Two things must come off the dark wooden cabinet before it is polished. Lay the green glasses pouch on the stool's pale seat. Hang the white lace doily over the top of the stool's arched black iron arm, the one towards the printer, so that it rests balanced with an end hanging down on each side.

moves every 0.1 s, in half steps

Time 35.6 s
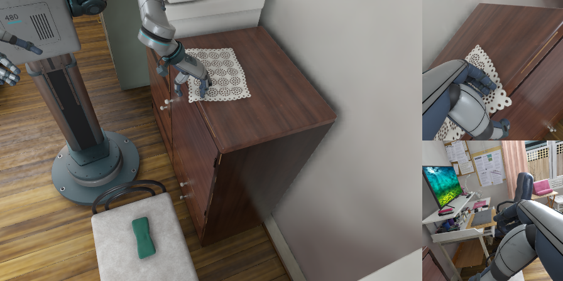C553 R404617387583555492504480402093t515490622i521603619m504605623r487605619l472601598e278602394 L501655408492600502402493484054t515487622i522419622m504417623r488418620l472416606e451581483

hold
Lm500503500
hold
L497508499502500499500
L495510499502500492500
L492514498503500482500
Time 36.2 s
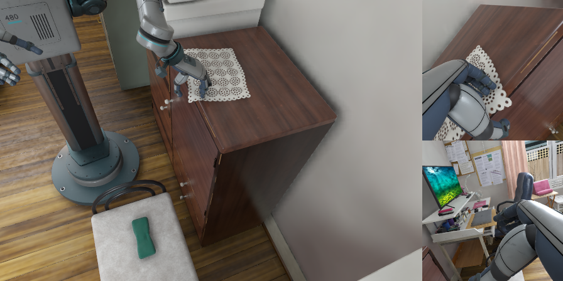C553 R404617387583555492504480402093t515490622i521603619m504605623r487605619l472601598e278602394 L500655408496600503401496484054t515487622i521418622m504418623r488418620l472416606e450580483

L489518497504500475500
L489520497505500469500
L489522497504500467500
L492522498505500465500
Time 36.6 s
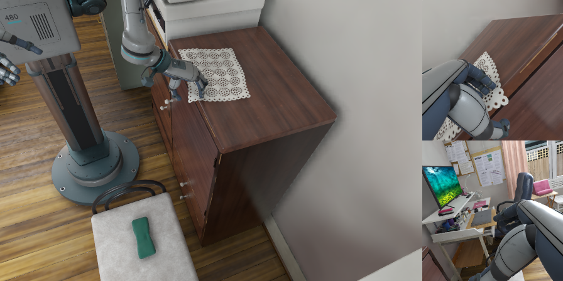C553 R404617387583555492504480402093t515490622i521603619m504605623r487605619l472601598e278602394 L499657408519598506403519484055t515487622i521418622m503416623r488418620l472416606e444577477

L495520499505500465500
L497520499505500465500
L498520501505500465500i499501501m501504499
L501518502506500466500m501504499
